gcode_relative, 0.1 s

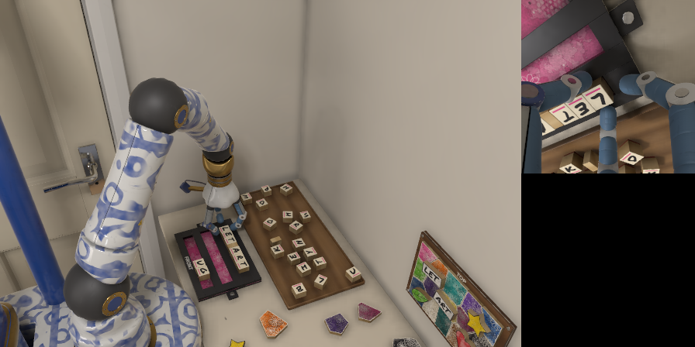R 336 310 33, -1 0 -100, 80 59 0, 33, tips 0 -26 147, 18 11 144, -23 13 146. Camera 203 -620 934, 19 76 -62, 97 -25 -1

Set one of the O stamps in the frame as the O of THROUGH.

G91 G1 X0.0 Y0.0 Z3.3 A0.0 B0.0 C0.0 S36.4
M100 (index) 0.2 -0.3 1.2
